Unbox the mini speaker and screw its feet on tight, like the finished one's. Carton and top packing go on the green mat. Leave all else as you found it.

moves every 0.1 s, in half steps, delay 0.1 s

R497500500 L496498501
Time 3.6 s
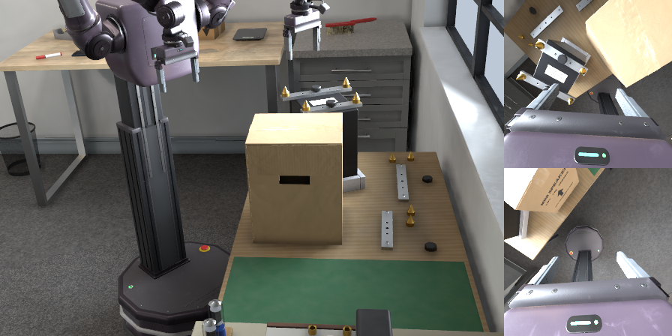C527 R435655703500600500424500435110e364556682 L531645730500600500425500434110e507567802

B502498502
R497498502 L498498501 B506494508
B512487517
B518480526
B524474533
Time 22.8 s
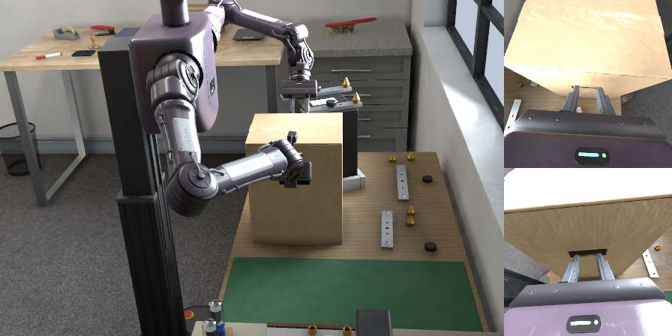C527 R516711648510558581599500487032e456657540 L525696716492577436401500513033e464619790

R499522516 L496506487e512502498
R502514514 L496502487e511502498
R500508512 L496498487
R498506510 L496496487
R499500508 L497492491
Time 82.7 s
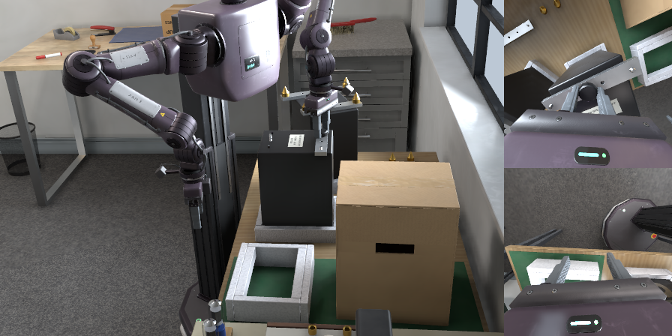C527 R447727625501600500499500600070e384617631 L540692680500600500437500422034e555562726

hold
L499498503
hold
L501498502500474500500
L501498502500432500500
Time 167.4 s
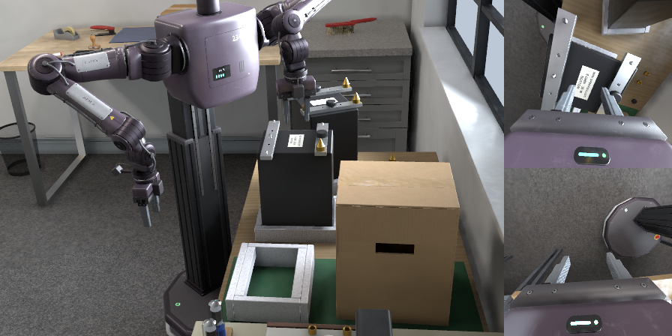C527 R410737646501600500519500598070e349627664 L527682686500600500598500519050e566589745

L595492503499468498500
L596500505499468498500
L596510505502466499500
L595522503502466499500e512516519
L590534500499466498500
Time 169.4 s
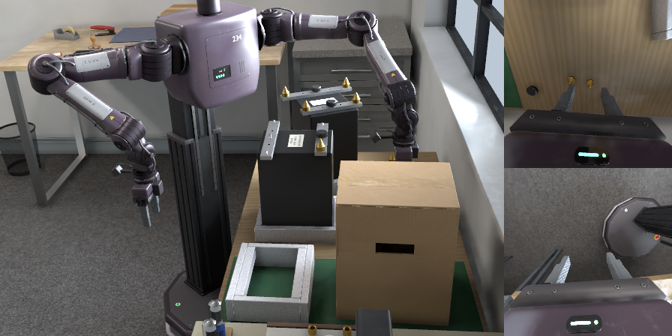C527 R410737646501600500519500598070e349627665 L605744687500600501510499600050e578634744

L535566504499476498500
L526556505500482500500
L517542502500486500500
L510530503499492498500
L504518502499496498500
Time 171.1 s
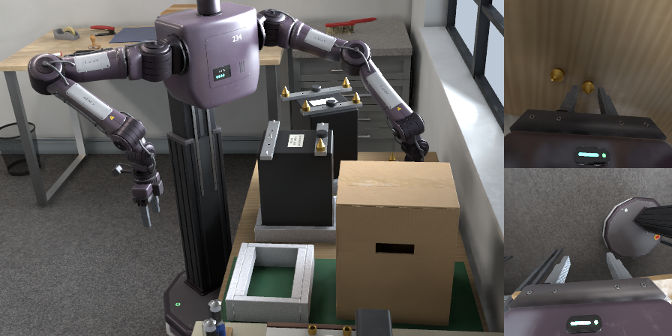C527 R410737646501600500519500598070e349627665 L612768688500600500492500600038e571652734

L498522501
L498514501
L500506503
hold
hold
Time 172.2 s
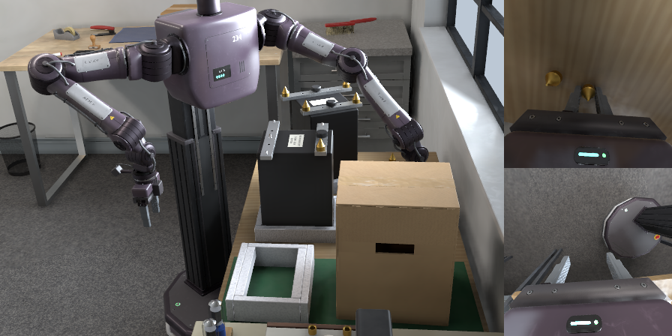C527 R410737646501600500519500598070e349627665 L612771688500600500492500600025e569656731

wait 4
L497498502
hold
hold
hold
L498472504
L495446504500498500500
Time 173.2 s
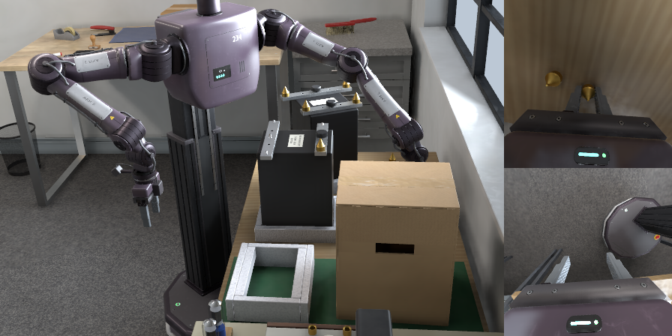C527 R410737646501600500519500598070e349627665 L612771688500600500492500600025e570654733

L486432508500486500500
L473432510500474500500e531448544
L470432510500468500500e524450545
L469438508500468500500
L468440507500468500500
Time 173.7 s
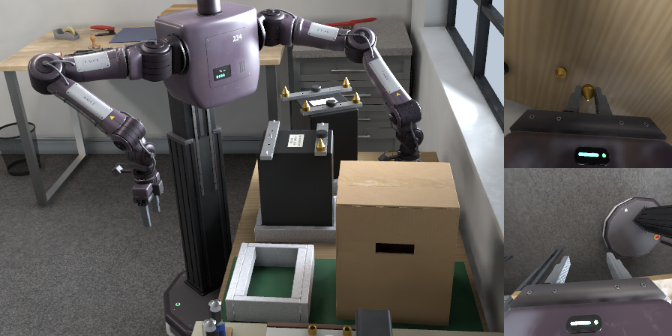C527 R410737646501600500519500598070e349627665 L606753690500600500473500596025e578640746

L469438506501468502500
L470436503501468502500
L470434500500468500500
L468432501500468500500
L468432501501468502500
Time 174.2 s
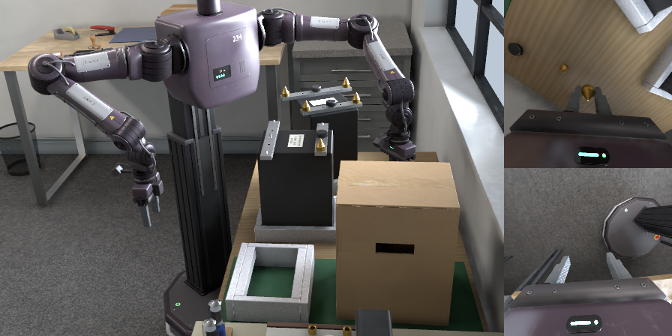C527 R410737646501600500519500598070e349627665 L598736690501600500445500583025e581633756

L470430500501468502500e501472512
Re502500493 L468428497500468500500e502464509
L466428495500468500500e499456506
L465428496500468500500e497448502
L460426497498466501500e494448499
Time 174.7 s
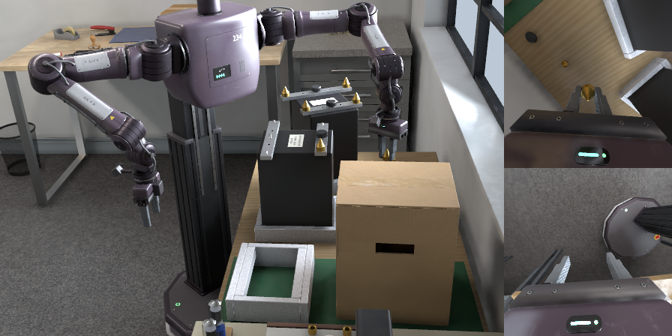C527 R410737646501600500519500598070e349627665 L589716689501600500422501563025e580622759

L457428500500466503500e492444499
L456432501501468502500e490446500
L452434503500468500500e488450501
L448440507498468501500e486450505
L444444512498468501500e487458510
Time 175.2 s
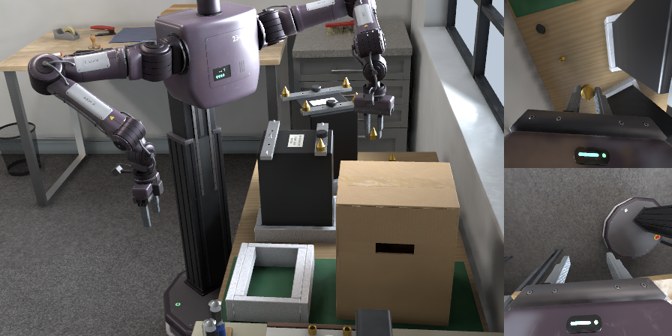C527 R410737646501600500519500598070e349627665 L577697689501600499406501535025e578607761

L439450516500468503500e487462510
L437458520500466503500e487466512
L431464525500464500500e484464512
L427470530501464502500e487472512
L427478533501466502500e491480512
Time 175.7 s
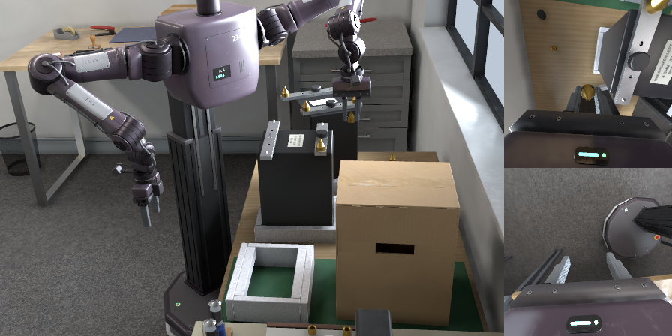C527 R410737646501600500519500598070e349627665 L560686694501600499400501504025e574598766

L432490533501470502500e489478508
L444500529501474502500e492484503
L456508525501480502500e498498497
L470512517500486500500e502502496
L481514512500492500500
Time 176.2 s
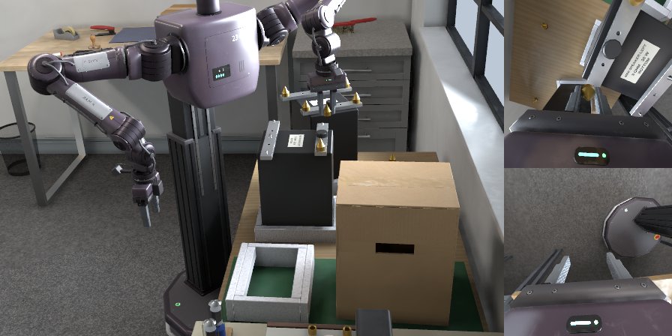C527 R409737646501600500519500598070e349627664 L544685701500600500402500479025e573595767

L490510507
L498506504500498500500
L500502503
hold
hold
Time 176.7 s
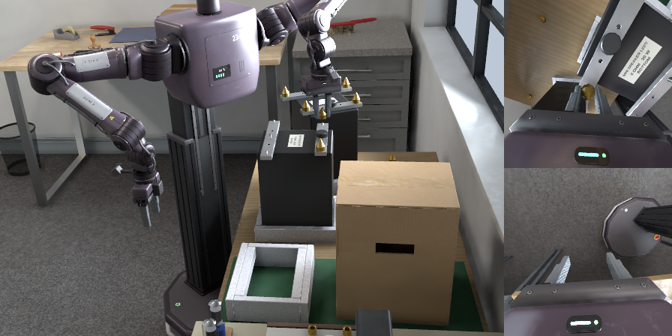C527 R410737646501600500519500598070e349627664 L542687702500600500403500476025e573596766

L500502503
L501508502
L501512502
L500514503
L500514503
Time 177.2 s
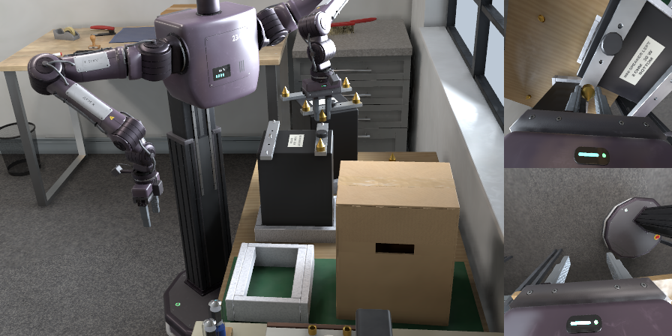C527 R410737646501600500519500598070e349626664 L542690702500600500403500476025e574597765

L500514503
L500510503
L500506503
L500502503
L500500503
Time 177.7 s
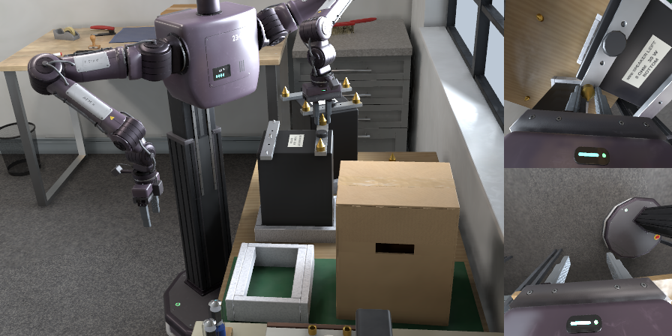C527 R410737646501600500519500598070e349626664 L542692702500600500403500476025e574598764

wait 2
L500500503500544500500
L500500503500586500500e496492498
L500500503500600500500
L500500503500602500500e494488499
L500500503500602500500
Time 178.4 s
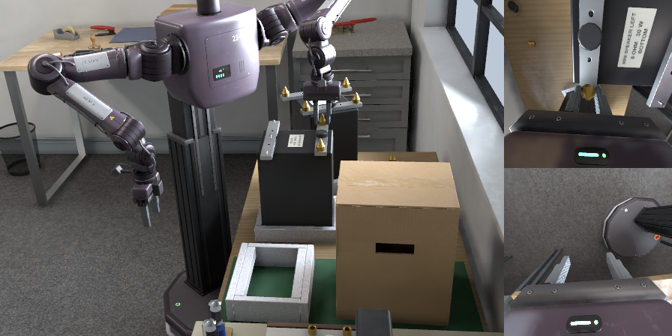C527 R409737646501600500519500598070e349627665 L542692702500600500407500536025e573596764

L500500503500602500500e496490498
L500500503500602500500
L500500503500602500500
L500500503500602500500e506512498
L500500503500602500500
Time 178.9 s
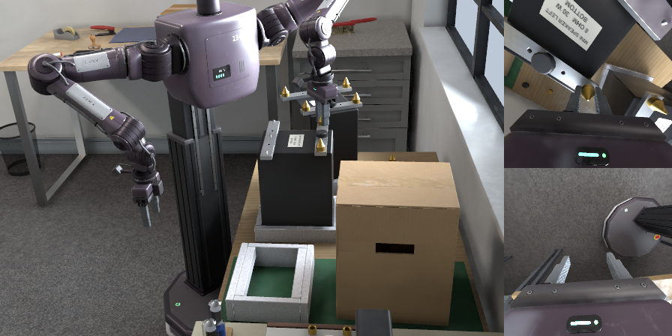C527 R410737646501600500519500598070e349627665 L543692702500600500477500597025e573596764

L500500503498602501500e496496498
L500500503498602501500
L500500503500602500500
L500500503500602500500e506510498
L500500503500602500500
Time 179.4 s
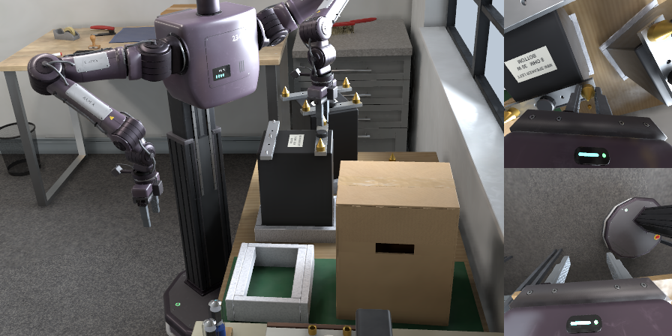C527 R409737646501600500519500598070e349627665 L542693702500600500568500574025e573595764

L500500503500602500500
L500500503498602501500e493492498
L500500503498602501500
L500500503500602500500e502502499
L500500503500602500500
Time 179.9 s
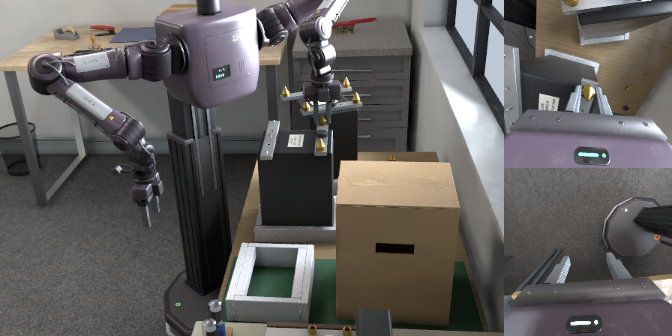C527 R409737646501600500519500598070e349627665 L542693702500600500599500486025e572595764

L500500503498602501500
L500500503498602501500
L500500503500602500500
L500500503500600500500
L500500503500600500500e507512500
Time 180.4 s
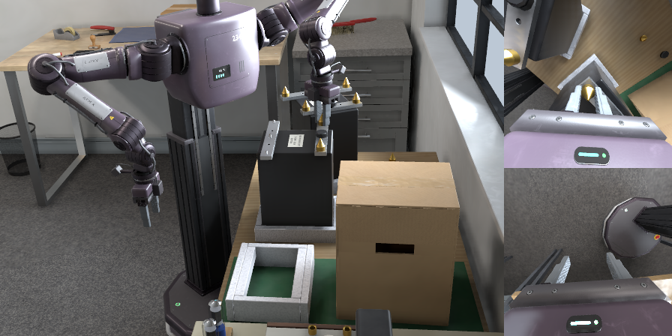C527 R409737646501600500519500598070e349627665 L542693702500600500544500410025e572594764

L500500503500602500500
L500500503500602500500
L500500503500594500500
L500500503500560500500
hold
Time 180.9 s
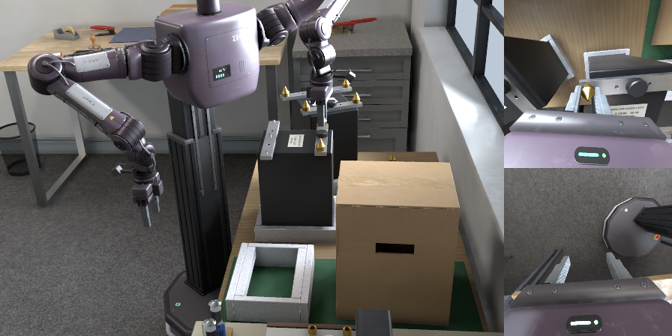C527 R409737646501600500519500598070e349627665 L542693702500600500457500410025e573595764

hold
hold
L500500503500500500510
hold
hold
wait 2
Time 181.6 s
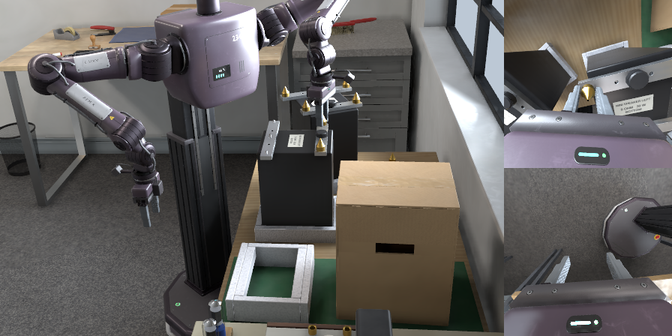C527 R410737646501600500519500598070e349627665 L542693702500600500453500411035e573595764

L500500503
L500500503500476500500e500498500
L501498502500434500500
L501498502500408500500e504506502
L500498503500398500500
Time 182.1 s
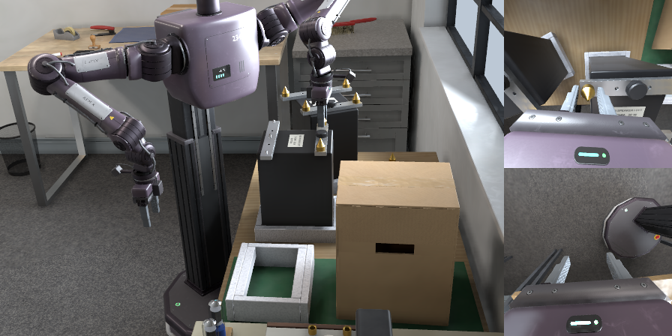C527 R409737646501600500519500598070e349627665 L542693702500600500494500400035e573596764

L500498503500396500500
L500500503500398500500e504508499
L500500503500398500500
L500500503500396500500
L500498503500396500500e503506500
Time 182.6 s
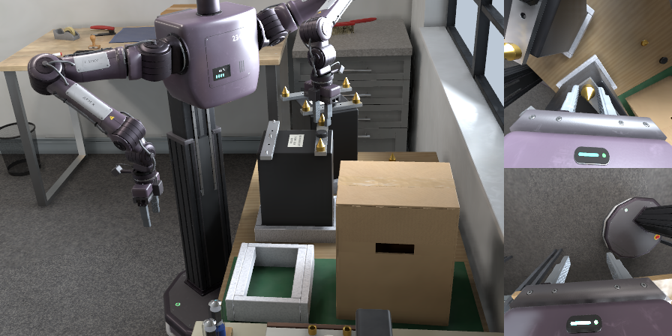C527 R410737646501600500519500598070e349627665 L542693702500600500580500440035e574599764

L501498504500398500500
L500500503499398498500
L500500503500396500500e502506499
L501498502500396500500
L500500503500398500500
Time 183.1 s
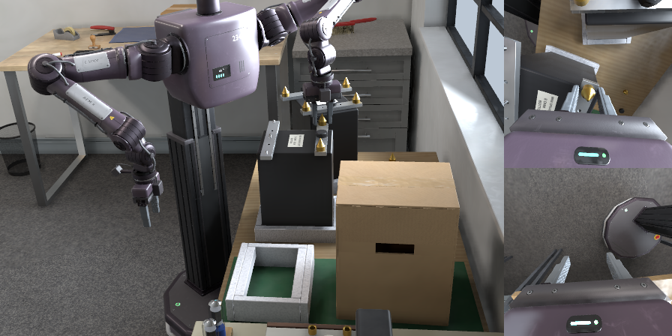C527 R409737646501600500519500598070e349627665 L542693702500600500594500533035e575601764

L500500503500398500500
L500500503500398500500e502504499
L500500503500396500500
L500498503500396500500
L500498503500398500500e496490498
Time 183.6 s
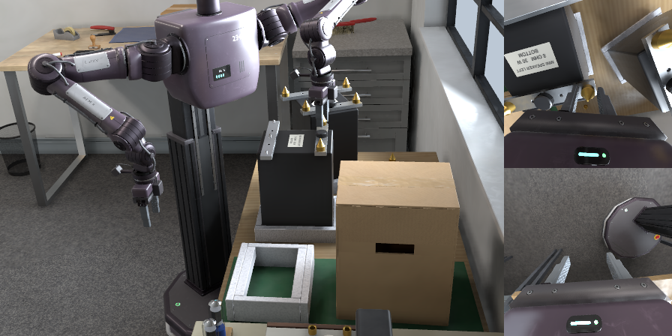C527 R409737646501600500519500598070e349627665 L542693702500600500525500597035e576603765

L500500503500398500500e492480496
L500500503500396500500
L500498503500396500500
L501498502500398500500e503506498
L501500502501398502500
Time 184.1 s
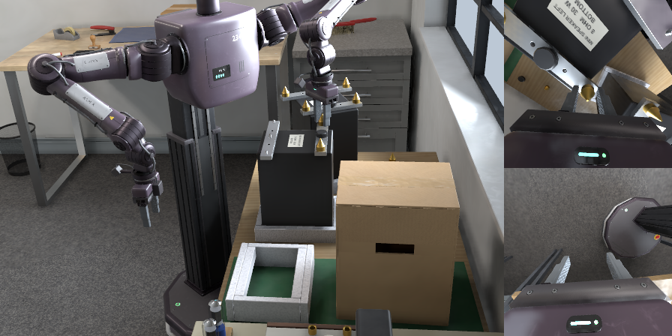C527 R410737646501600500519500598070e349627665 L542693702500600500434500575035e576602764

L500500503501396502500e500504497
L500500503500396500500e494486499
L500498503500398500500
L498498504500398500500e499502496
L500500503500420500500
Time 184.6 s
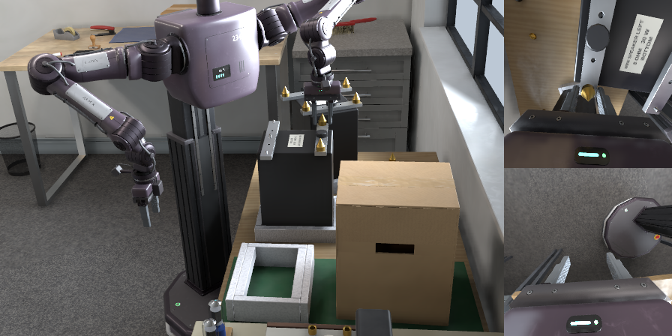C527 R409737646501600500519500598070e349627665 L542693702500600500401500487035e576602764

L501500502500462500500
hold
hold
L498498504500500500482
hold
L500500503
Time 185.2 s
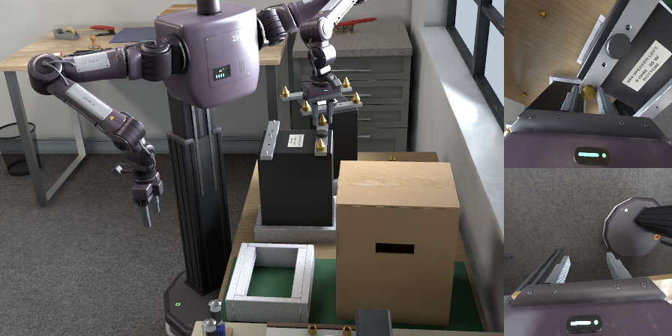C527 R410737646501600500519500598070e349627665 L542693702500600500405500470035e576602764

hold
hold
hold
L500500503500524500500
L500500503500566500500e497492500
